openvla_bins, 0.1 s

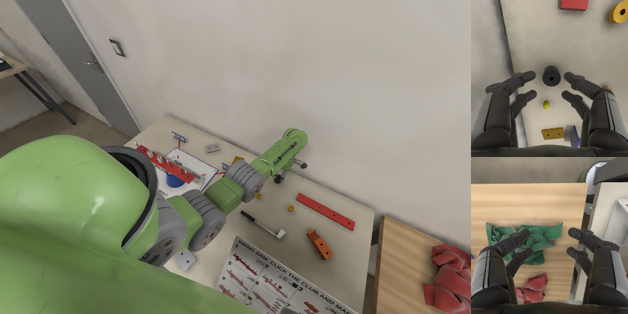R 513 609 323, 0 61 79, -86 -40 31, 60, tips 18 -38 146, 18 38 146, -18 38 146, -18 -38 146. L 233 82 880, 0 61 79, -53 67 -52, 44, tips 18 30 147, 18 -30 147, -18 -30 146, -18 30 147. Base. Camera 820, 0 -61 -79

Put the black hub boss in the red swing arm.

128 128 128 128 128 128 121 128 128 128 128 128 128 128 128 128 128 128 128 127 131 131 128 128 127 89 128 128 128 128 128 128 128 128 128 128 128 128 128 128 128
